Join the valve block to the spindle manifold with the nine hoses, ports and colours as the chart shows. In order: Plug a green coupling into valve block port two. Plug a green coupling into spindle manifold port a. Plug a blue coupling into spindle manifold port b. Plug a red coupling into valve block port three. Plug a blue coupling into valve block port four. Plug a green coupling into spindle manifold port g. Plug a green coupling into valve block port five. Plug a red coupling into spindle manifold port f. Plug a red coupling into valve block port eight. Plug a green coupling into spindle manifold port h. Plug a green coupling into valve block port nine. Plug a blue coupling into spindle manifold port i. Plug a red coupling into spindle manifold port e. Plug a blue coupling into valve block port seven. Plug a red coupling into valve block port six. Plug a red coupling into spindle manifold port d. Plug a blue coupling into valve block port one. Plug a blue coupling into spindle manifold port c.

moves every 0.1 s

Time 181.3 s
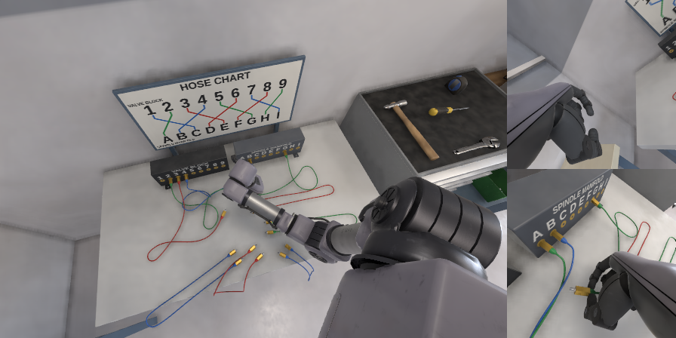C561 R487707339455589495584544531000t515535608i522555610m505545563r488543556l472540551e545652276 L403649201451587512563544437011t516472608i523434609m505457574r489460566l473462559e504645138 E442562

B526528499
B535537498
B539541498
B539542498
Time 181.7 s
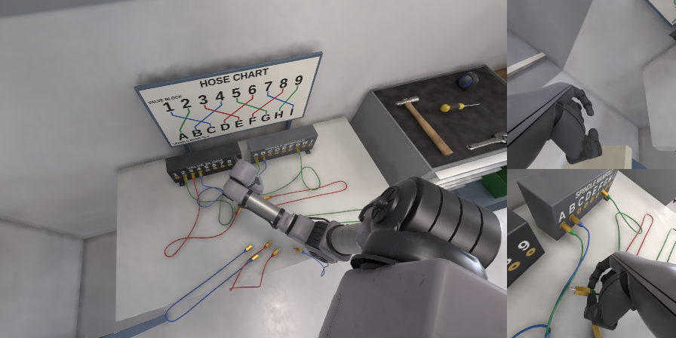C562 R485704340455589495584545531000t515535608i522555610m505545563r488543556l472540551e544649277 L402645203451586512563545437011t516472608i523434609m505457574r489460566l473462559e503641139 E442562

B536539498
B529531498
B519520499
hold
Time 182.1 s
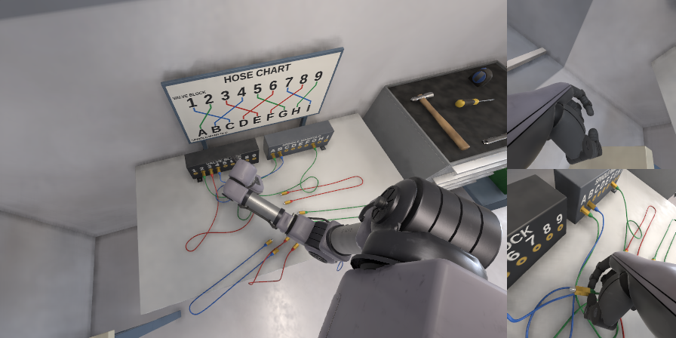C563 R490710336455589495584545531000t515535608i522555610m505545563r488543556l472540551e549655273 L407651198451586512563545437011t516472608i523434609m505457574r489460566l473462559e508647135 E442562

hold
hold
hold
hold
